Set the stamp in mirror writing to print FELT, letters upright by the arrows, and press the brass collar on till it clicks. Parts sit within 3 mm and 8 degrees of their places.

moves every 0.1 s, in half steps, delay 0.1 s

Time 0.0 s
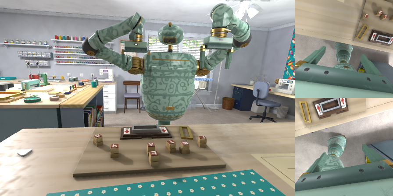C513 R486510446501600501400501490110e423482467 L576505421500600500401500489110e630464468

hold
B501500500
B505500500
R500500500 L500500500 B509500500
R500500497 B514500500
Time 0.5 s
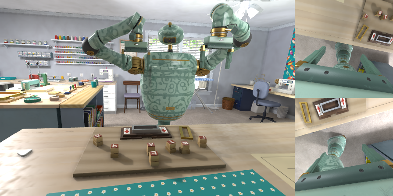C513 R487509445501600500400501490110e424482467 L577505420500600499401500489110e630464467

B518500500
B521500500
B523500500
B525500499
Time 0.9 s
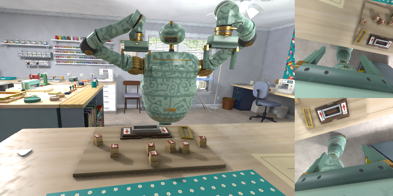C513 R487510436501600501400501490110e424482459 L577505411500600500401500489110e630465460

B525500499
B525500500
B524500500
B523500500
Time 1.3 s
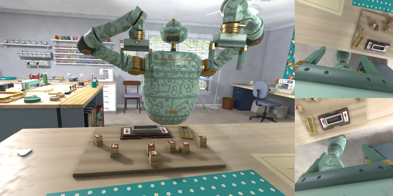C513 R488510425501600501400501490110e425482448 L578505400500600500401500489110e631465449

B520500500
B517500500
B513500500
B508500500
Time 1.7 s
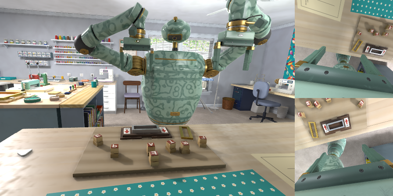C513 R489510416501600501400501490110e426482438 L579505391500600500401500489110e633465438

B503500500
hold
hold
hold
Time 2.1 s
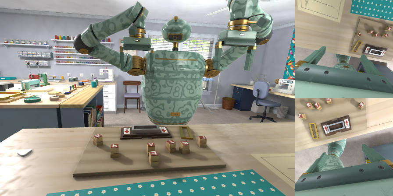C513 R489509416501600501400501490110e427482437 L579505390500600500401500489110e633465437

hold
R501504494500504500500 L511500502
R504512485500510500482 L527498503
R512528462500524500500 L551498506
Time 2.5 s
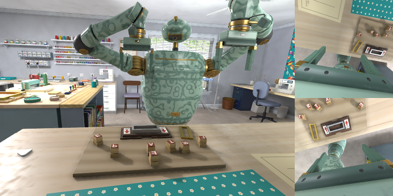C513 R490510415501600501400501493110e427482437 L581505391500600500401500489110e633465438

R517546438500540500467 L569500507
R522562418500552500500 L561500506
R526572405498560501482 L537500503502500499500
R524576402498562501500 L514500502
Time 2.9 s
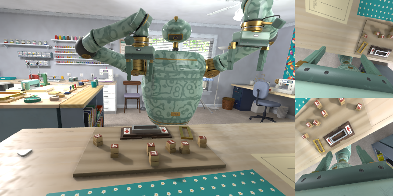C513 R494521400500600501403500525061e431487431 L593505392499600499401499489110e642466442

R522576401497564500483
R525576401497564500500
R527576400497564500500 L501498502
R527574400497564500500
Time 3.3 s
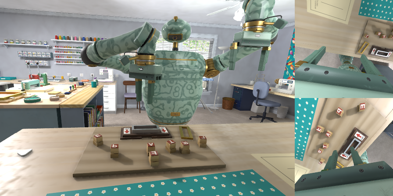C513 R499538378500600502425499567040e441496420 L594505392500600500401500489110e643466443

R525574401497562500500e567552462
R525574404496560501500e575552464
R522568410496558501500
R518552428497546500500
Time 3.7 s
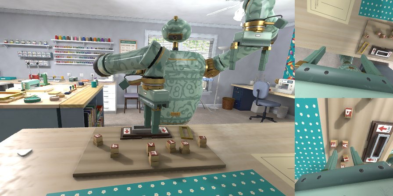C513 R505554357500600501463499593040e456506412 L594505392500600500401500489110e643466443

R512534452497530500500
R505518477497516500500
R501504492
hold
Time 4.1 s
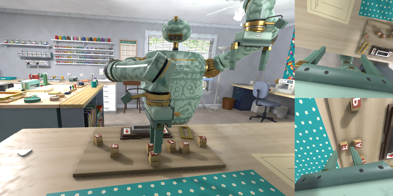C513 R507561348500600501483499598040e468510408 L594505392500600500401500489110e643466443

hold
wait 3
R500498503
hold
L500498503
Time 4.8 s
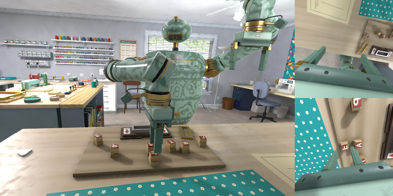C513 R507561348500600500482500598040e468511408 L594505392500600500401500489110e643466443

hold
hold
R500502503
R498506504
R496516505
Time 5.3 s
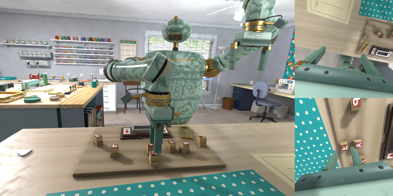C513 R507562348500600500483500598040e468511408 L594505392500600500401500489110e643466443

R498526504
R498532501
R500530500500502500500
R501520502
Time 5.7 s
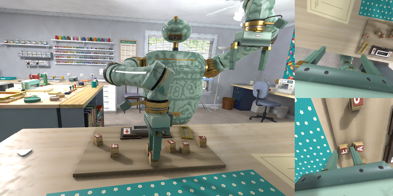C513 R507568348500600501483499599040e467515409 L594505392500600500401500489110e643466443

R501510502
hold
hold
R500498500500500500460
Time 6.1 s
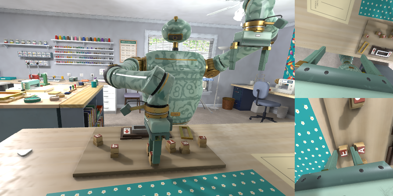C513 R507570349500600500483500599040e467515409 L594505392500600500401500489110e643466443

hold
hold
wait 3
R500494503
R500486503500502500500
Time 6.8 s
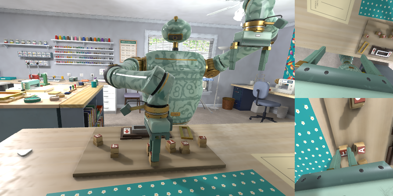C513 R507570348500600500483500599021e468515409 L594505392500600500401500489110e643466443

R497470507500512500500
R494456516498528501500
R489450530500554500500
R487454544500578500500e458500513
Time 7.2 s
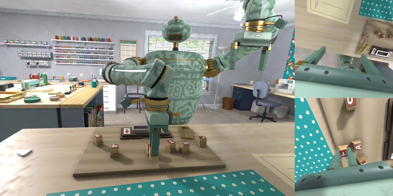C513 R506564350500600500494500600021e465513409 L594505392500600500401500489110e643466443

R484470550500594500500
R484486553500602500500
R483494556502604499500e452512522
R482498557502604499500e453506524
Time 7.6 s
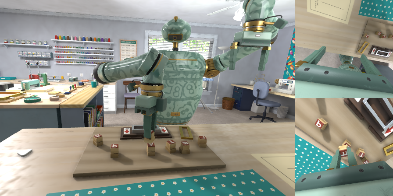C513 R503557360500600499557501582021e455514413 L594505392500600500401500489110e643466443

R483500559502606499500e456508524
R483500556502604499500e459508525
R483502556502604499500e461512525
R483498556500604500500e464510526
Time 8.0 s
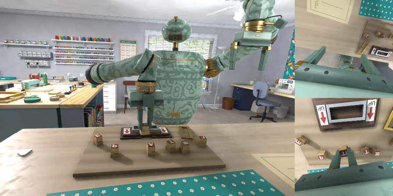C513 R499557372500600500599500517021e445516418 L594505392500600500401500489110e643466443

R483500556500604500500e464506526
R483500556502604499500e467508526
R483502556502604499500e468508528
R482502554502604499500e471512528
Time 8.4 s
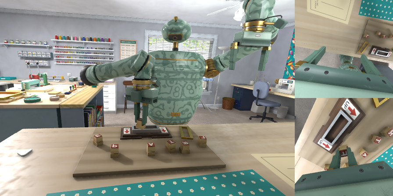C513 R495557386500600499575499434021e435518425 L594505392500600500401500489110e643466443

R484508550502594499500e474512526
R489510543502578499500e479510522
R493508527502552499500
R496506515502528499500
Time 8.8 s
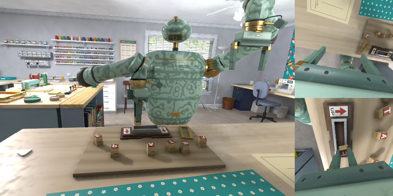C513 R492559396500600499520499402021e430521430 L594505392500600500401500489110e643466443

hold
R500500503501502502500
R500498500
R500498500500500500500
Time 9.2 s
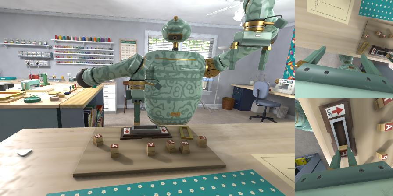C513 R491559397500600500512500401021e430521430 L594505392500600500401500489110e643466443

hold
R501504502
R501508502500502500500
R501508502
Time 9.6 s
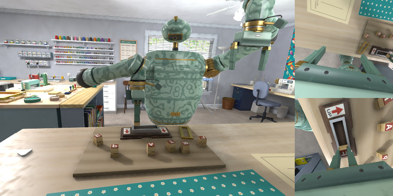C513 R491560397500600500511500401021e430522430 L594505392500600500401500489110e643466443

R501508502
R501508502
R500510500
R500510500
